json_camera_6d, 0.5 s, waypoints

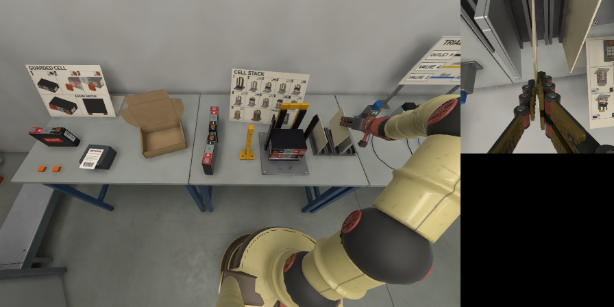R 571 -159 911, 0 -26 96, -99 -10 -3, 2. Base. Camera 900, 0 -50 -86
{"arm": {"position": [0.571, -0.159, 0.911], "rotation": [-0.101, 0.960, 0.261, -0.995, -0.098, -0.025], "gripper": 0.002}, "base": [0.000, 0.000, 0.000]}

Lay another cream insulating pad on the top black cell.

{"arm": {"position": [0.561, -0.211, 0.798], "rotation": [-0.517, 0.683, 0.515, -0.853, -0.462, -0.244], "gripper": 0.001}, "base": [0.000, 0.000, 0.000]}
